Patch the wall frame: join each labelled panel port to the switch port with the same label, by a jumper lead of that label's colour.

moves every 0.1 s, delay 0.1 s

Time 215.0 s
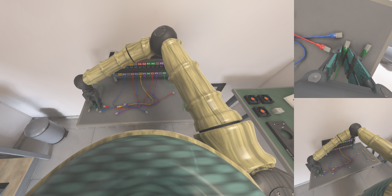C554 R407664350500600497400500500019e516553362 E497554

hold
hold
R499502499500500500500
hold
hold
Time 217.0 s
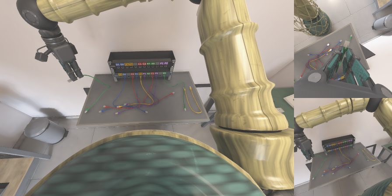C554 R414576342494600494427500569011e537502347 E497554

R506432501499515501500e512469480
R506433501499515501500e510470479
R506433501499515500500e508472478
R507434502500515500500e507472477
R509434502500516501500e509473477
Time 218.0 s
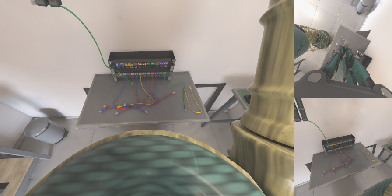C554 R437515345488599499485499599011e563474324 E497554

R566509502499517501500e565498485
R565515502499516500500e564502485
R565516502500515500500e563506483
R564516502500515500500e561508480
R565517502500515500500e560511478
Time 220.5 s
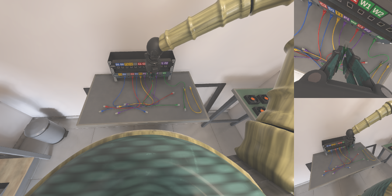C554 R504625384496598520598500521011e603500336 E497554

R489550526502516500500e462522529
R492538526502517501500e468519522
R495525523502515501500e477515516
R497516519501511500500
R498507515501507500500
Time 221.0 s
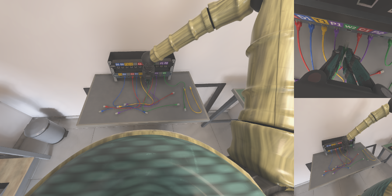C554 R500647398502597523600500491011e584512350 E497554

R498503511
R498500507501501500500
R499500505
R499500503
R499500502
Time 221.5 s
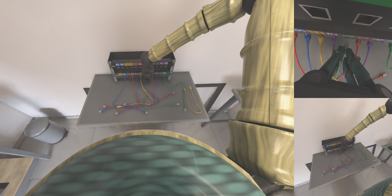C554 R500648402502597523599500488011e582513351 E497554

hold
hold
hold
hold
hold
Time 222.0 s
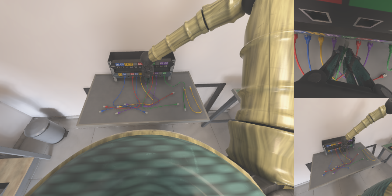C554 R500648402502597524599500488011e582513351 E497554

hold
hold
hold
hold
hold
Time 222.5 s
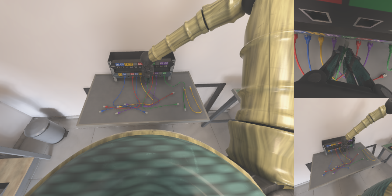C554 R500648402502597524599500488011e582513351 E497554

R500500501500501500500
R500500502
R499500503500501500500
R499500503
R500500503
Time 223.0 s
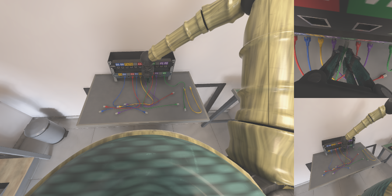C554 R500648403503597523599500487011e582513352 E497554

R500500503
R500500500
hold
hold
hold
hold
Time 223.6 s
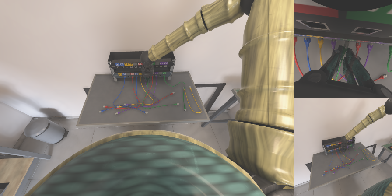C554 R500648404503597523599500487011e581513352 E497554

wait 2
R498500499
R497501499
R497502499
R498502500
hold
R499501501499499501500
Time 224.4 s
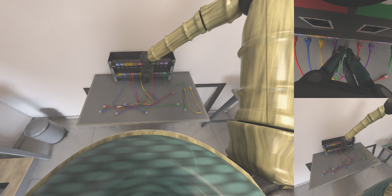C554 R499649403503597524599500486011e580513352 E497554

R500499502496497501500
R502498503493493501500
R504497503492490500500
R504496503493489500500
R503497502496493500500
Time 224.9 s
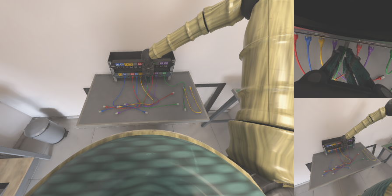C554 R500648404500599516600500495011e585517353 E497554

hold
R500499500500500500500
hold
hold
R501498502503498500500
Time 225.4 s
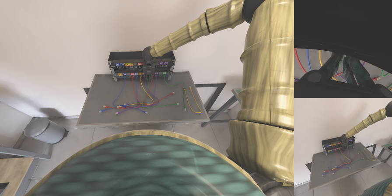C554 R500647404499599511600501501011e588519353 E497554

R501498504505497500500
R500498506507499500500e498495498
R500499507507500500500
R500499507506500500500
R500499509505500500500
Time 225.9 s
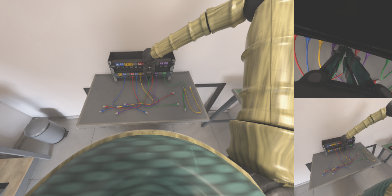C554 R501648406499598518600500504011e587517353 E497554

R500499510
R500499511
R499499511
R500499507
R500499502
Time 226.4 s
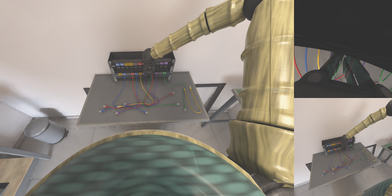C554 R501648407499598520600500504011e587517353 E497554

R500499498
R500499497
hold
hold
R500499499
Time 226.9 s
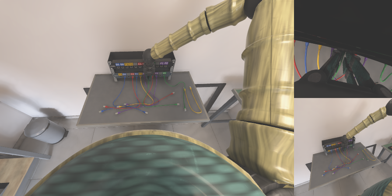C554 R501648407499598522600500504011e586516352 E497554

hold
hold
hold
R500500500
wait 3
R500500499500500500510
R500500499500500500508
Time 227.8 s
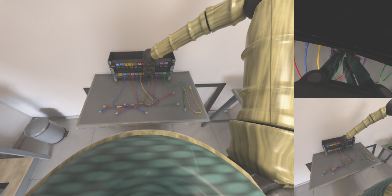C554 R501648407499598522600500504011e586516352 E497554

hold
hold
R499497499
R500487493
R503479484500500500507
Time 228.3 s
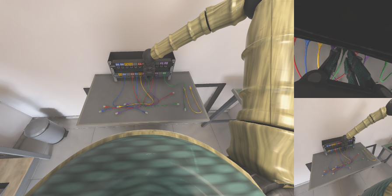C554 R501647406499598522600500504020e587514351 E497554

R513480472e519482484
R527487468499500500500e530486481
R547496478497500500500e544494479
R562503491496499500500e552505479
R568506497495499500500e558510477
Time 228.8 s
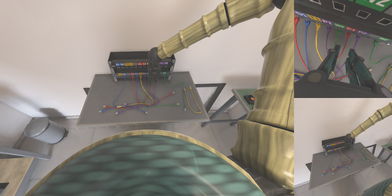C554 R516640395499598520600500504027e605508341 E497554

R569506496495500499500e556512474
R568505495496500499500e554512471
R567505496496499499500e551513470
R568505497496499499500e548514469
R568505497496500499500e545516467
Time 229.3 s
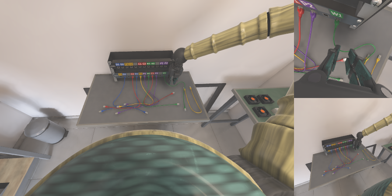C554 R553643394499599513600501506027e635516325 E497554

R568505496496500499500e542517466
R565506496496500499500e537518469
R555510497496500499500e529516476
R542515498497499499500e519515485
R526519499e508511496
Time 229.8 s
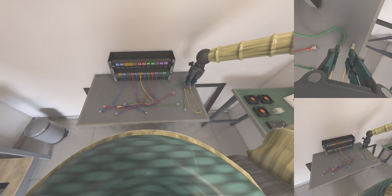C554 R586647392499600506600501506027e653525311 E497554

R512518499499500499500e501508503
R504514500499500499500e498505506
R501510501e497503506
R500507500e498504505
R499505499
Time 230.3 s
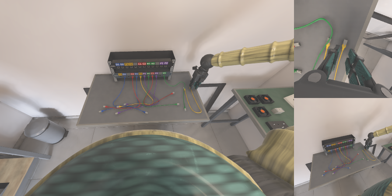C554 R591655392499600504600500507027e653528312 E497554

R499503500
R499501500
hold
hold
hold
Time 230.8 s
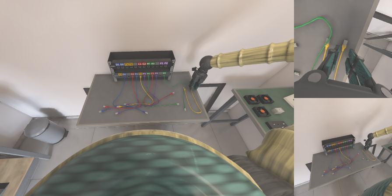C554 R591656392499600504600500507027e653529313 E497554

hold
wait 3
R498508500500501499493
R497515500
R497518499
R498516499
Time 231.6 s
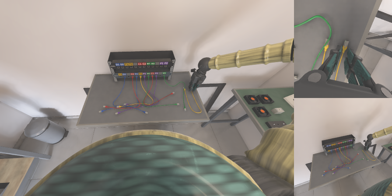C554 R591662392500600504600499506020e651530316 E497554

R499509499e500508504
Re502505500
R499502500500500500481
hold
hold
